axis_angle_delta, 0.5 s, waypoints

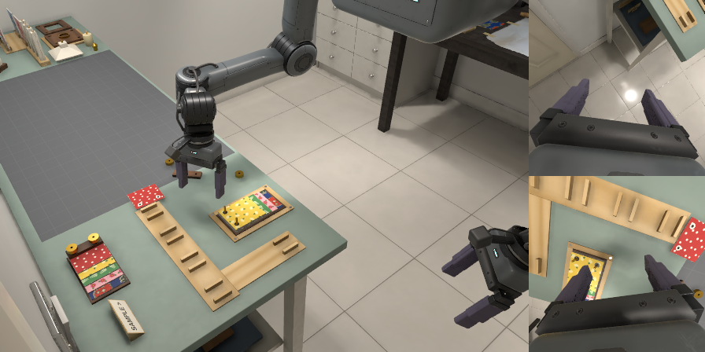R 361 -248 94, 14 9 -99, 48 -87 -1, 94. L 199 348 173, 36 -32 -88, -69 -73 -1, 94. Base. Camera 730 524 830, -45 -62 -64, -80 60 -2

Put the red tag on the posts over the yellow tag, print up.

right position: 6.1 -9.1 -0.2; rotation: 0.25 -0.21 0.95 39.0
left position: 0.0 0.0 0.0
base: 0.0 0.0 0.0
